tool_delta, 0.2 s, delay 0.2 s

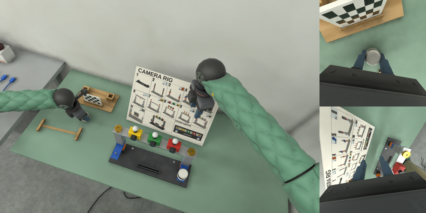R 188 662 428, 0 100 0, 22 0 -98, 40. L -318 951 550, 18 97 17, 68 0 -73, 38. Base. Camera 978, 6 83 55, 100 -8 0

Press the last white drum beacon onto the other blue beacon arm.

R500500500 L501501494500500500490 B500500500
